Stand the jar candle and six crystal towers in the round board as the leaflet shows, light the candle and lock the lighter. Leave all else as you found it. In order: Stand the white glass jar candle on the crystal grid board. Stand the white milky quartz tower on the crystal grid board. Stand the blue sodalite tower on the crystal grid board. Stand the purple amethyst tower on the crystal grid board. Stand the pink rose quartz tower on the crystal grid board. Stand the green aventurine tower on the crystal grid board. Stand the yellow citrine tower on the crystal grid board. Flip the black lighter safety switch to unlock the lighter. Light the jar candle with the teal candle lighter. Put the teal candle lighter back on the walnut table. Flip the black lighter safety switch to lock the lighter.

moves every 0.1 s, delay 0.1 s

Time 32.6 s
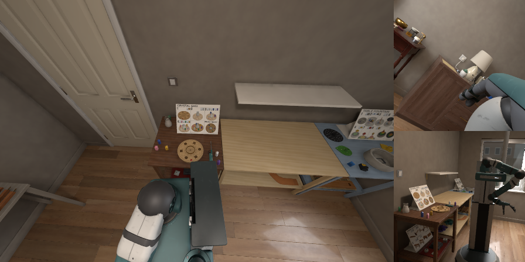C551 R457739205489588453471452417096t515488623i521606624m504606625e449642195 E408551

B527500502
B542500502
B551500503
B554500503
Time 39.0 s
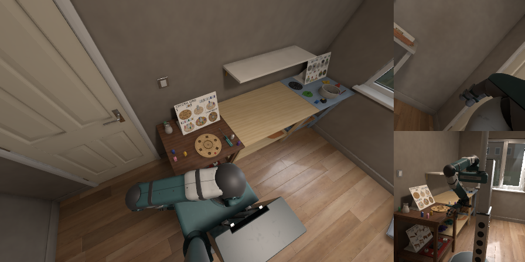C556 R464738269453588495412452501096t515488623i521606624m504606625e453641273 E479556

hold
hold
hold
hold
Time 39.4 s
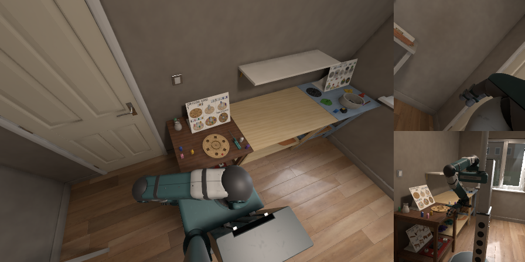C556 R466738271452588497412452505096t515488623i521606624m504606625e455641275 E481556

hold
R494500509499504500500t500502501i500498501m500498500
R492499512499505500500t500512501i500488501m500488500
R496499507499503499500t500511501m500488500
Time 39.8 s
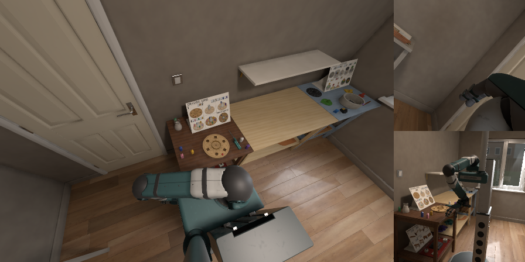C556 R464737274452588499412452509095t515492624i521601626m504602625e454639279 E481556

R500500501t500506500i500495500m500489500
Rt500504500i500497500m500495500
Rt500508501i500495501m500498500
R497500501t500502500i500499500
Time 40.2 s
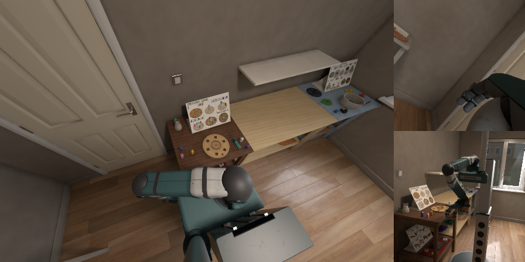C556 R464738274453588498412453510076t515502625i521592626m504592625e454639279 E481556

R483500501499500500500t500508500i500497500m500497500
R468499502497502499500t500498499i500501499m500499500
R463499512495506498500t500498500
R467498524494511497500i500501500m500501500
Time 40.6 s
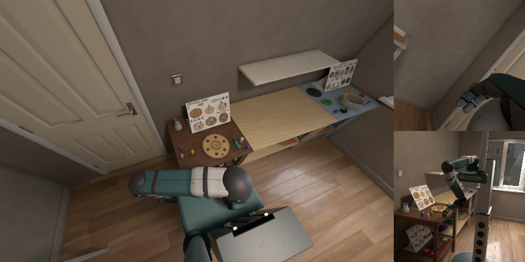C556 R452738276454589497412455515072t515504624i521591625m504591625e453631281 E481556

R483498536494515498500m500501500
R498497543494517499500
R505498546495518499500
R507498547495518499500
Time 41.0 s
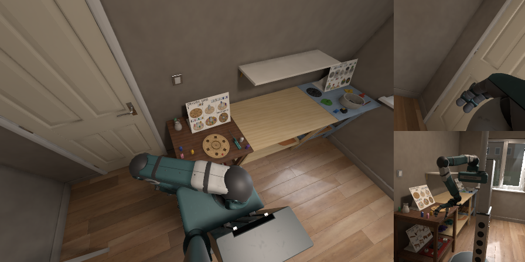C556 R449737293456590499418460540075t515502625i521592626m504591625e455625297 E481556

R507498548495518499500
R508498549495518500500
R508497551495519500500
R508498551494518500500
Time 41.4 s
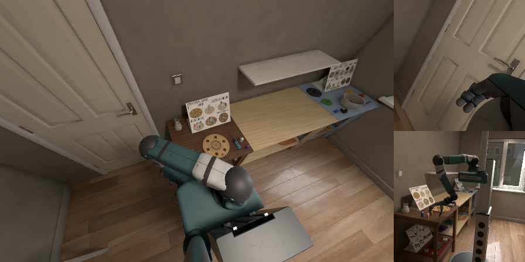C556 R452736314456590504432465564075t515502625i521592626m504592625e462620316 E481556

R508498553494518501500
R509497554495518501500
R509497556495518501500
R509498556494517502500
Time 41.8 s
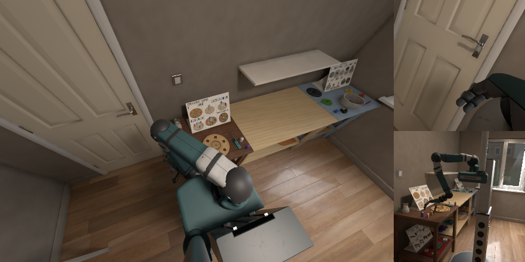C556 R454735337456590507453470583075t515502625i521592626m504592625e472614331 E481556

R510497556494516502500
R510497556495516502500
R510497557495515502500
R510497556495514502500
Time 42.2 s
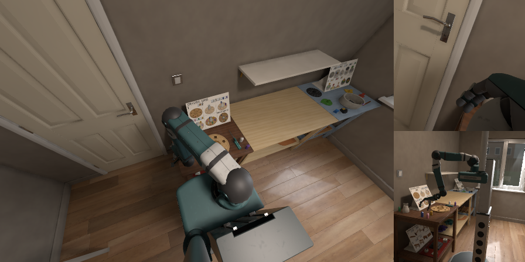C556 R458734361455589509475477594075t515502625i521592626m504592625e483608341 E481556

R510497556495513502500
R510498556495513503500
R510498556495512503500
R511497556496512503500
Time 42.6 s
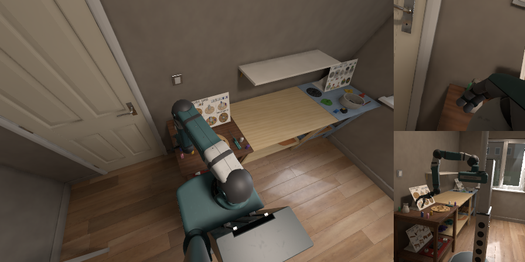C556 R461733386453588511495484599075t515502625i521592626m504592625e493605347 E481556

R511497555496511503500
R511498555496511503500
R510498555496511503500
R510497556496510503500
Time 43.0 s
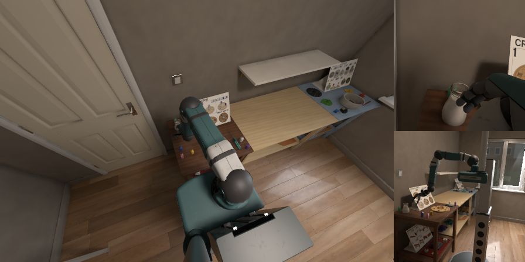C556 R464732409450586513512491599075t515502625i521592626m504592625e501607352 E481556

R510497554496510503500
R510497551496509503500
R510498545497508503500
R508498535498506502500
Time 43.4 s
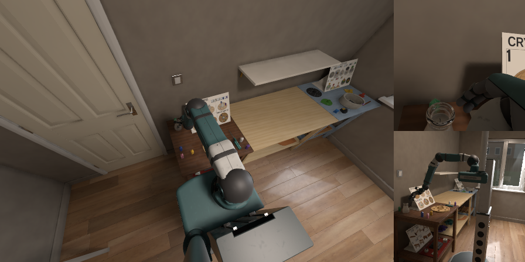C556 R467731431448584514525499597074t515502625i521592626m504592625e506613354 E481556

R505499520499503501500
hold
R502499501
hold
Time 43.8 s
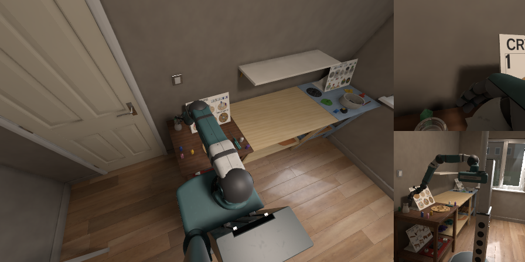C556 R469731437448584515528500596074t515502625i521592626m504592625e507615355 E481556

R501500500
hold
hold
R501500500
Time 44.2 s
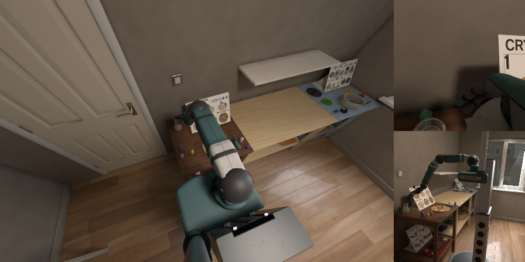C556 R469731437448584515528500596074t515502625i521592626m504592625e508615355 E481556

hold
hold
hold
R497510501502503505500t500504500i500496500m500495500
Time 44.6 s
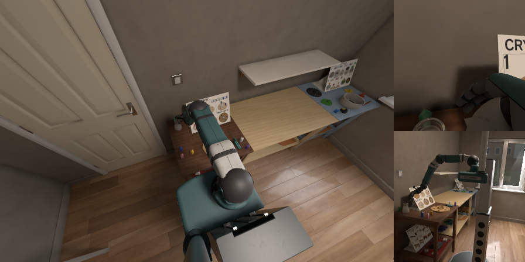C556 R469731437448584515528500596074t515502625i521592626m504592625e508615355 E481556

R493521502503505509500
R489527503502504508500t500504500i500496500m500495500
R486526505502502506500t500501500i500501500m500499500
R486522505t500507500i500496500m500497500
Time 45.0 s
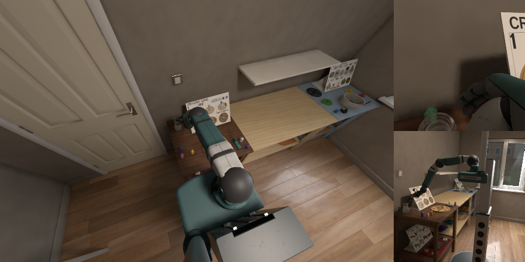C556 R464741438440577521533500594066t515506625i521588626m504586625e506629353 E481556

R488517504501499501500t500502500i500498500m500499500
R494509502t500508500i500495500m500497500
Rt500499500i500500499m500501500
R500500500i500501500m500501500
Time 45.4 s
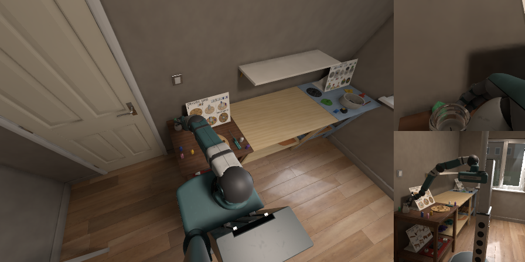C556 R461745439439577521532500595058t515512625i521584625m504584625e506637352 E481556

Ri500501500m500501500
Rt500504500i500494500m500495500
R498502501t500504500i500495500
R497504501i500495500m500495500
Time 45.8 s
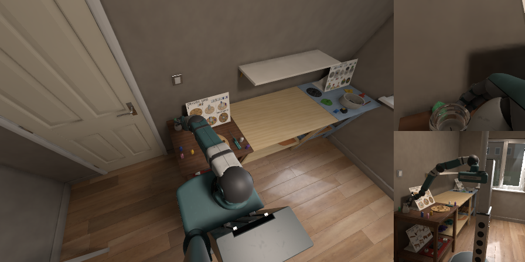C556 R460746440439576521532500595054t515512625i521581625m504582625e506638351 E481556

R498504500500500500500t500504500i500495500m500495500
Ri500495500m500495500
Rt500504500i500495500m500495500
Rt500504500i500498500m500498500
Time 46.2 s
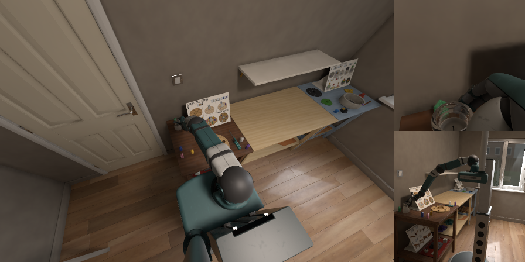C556 R460747440439576521532500595047t515515625i521577625m504577626e506639351 E481556

R500500500t500502500
Rt500510498i500494499m500496499
Rt501517497i500489498m500494498
Rt501520496i500487498m500493498
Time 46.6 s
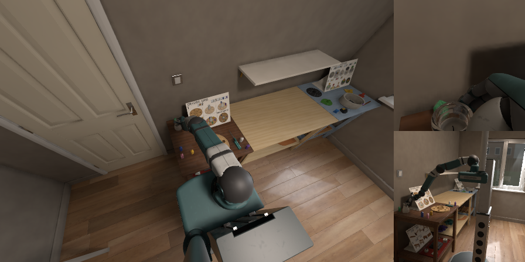C556 R460747440439576521532500595044t515517624i521576625m504576625e506639351 E481556

R500498500t501520496i499486497m500491498
R502488498
R506479494
R518477482500502500500
